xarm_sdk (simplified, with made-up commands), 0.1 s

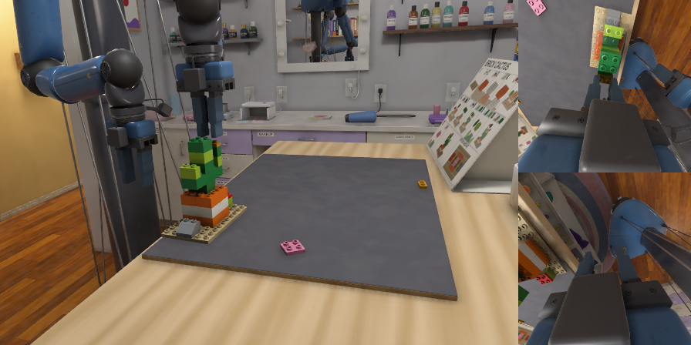R 300 -209 74, 0 0 -100, -98 -21 0, 43. L 465 -141 180, 0 0 -100, -94 -33 -1, 19. Base. Camera 1035 -624 321, -65 70 -29, 74 67 -5
right.set_servo_cartesian([299.7, -208.7, 73.6, 179.8, 0.1, -77.8])
right.set_gripper_position(392)
left.set_servo_cartesian([464.6, -141.2, 180.2, -179.7, 0.0, -70.7])
left.set_gripper_position(167)
base.move(0.0, 0.0, 0.0)

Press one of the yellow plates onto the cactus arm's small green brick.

right.set_servo_cartesian([299.8, -208.7, 73.6, 179.8, 0.1, -77.7])
left.set_servo_cartesian([464.6, -141.1, 180.1, -179.8, 0.0, -70.7])
left.set_gripper_position(109)
base.move(-0.3, 0.1, 0.0)
